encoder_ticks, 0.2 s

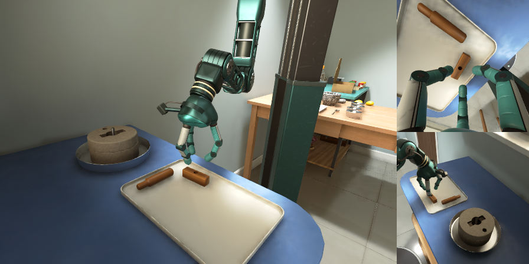R joints -70 4 108 -10 -73 -166, 228 352 78, 1 0 -100, -56 -83 0, 45, tips 0 -31 152, 26 15 152, -27 15 152. Torso joints 747. Base. Camera 189 869 347, 6 -93 -36, -100 -8 3
1251,2090,3280,1934,1218,155,45,0,-31,152,26,15,152,-27,15,152,747,0,0,2048

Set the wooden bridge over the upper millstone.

1249,2086,3277,1952,1227,138,45,0,-31,152,27,16,152,-26,16,152,747,0,0,2048
